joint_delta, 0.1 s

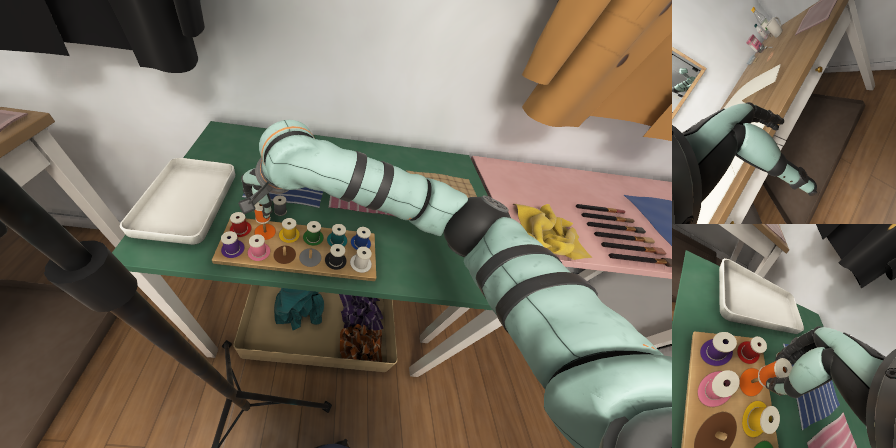R joints 81 41 -50 97 75 -92 71, 624 -45 93, 0 0 -100, 92 38 0, 23, tips 12 21 105, 17 56 105, 3 56 106. L joints 68 131 -66 124 90 -61 93, 432 529 166, 0 -1 -100, -71 -70 0, 81, tips 13 10 103, 18 -89 104, 3 -89 105. Torso joints 112. Base. Head -20 32. Camera 241 -29 486, 59 -29 -75, -32 -94 11

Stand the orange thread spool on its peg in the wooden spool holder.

R493496497498488508498485t500512497i500493498m501495498 B500500500 E500501
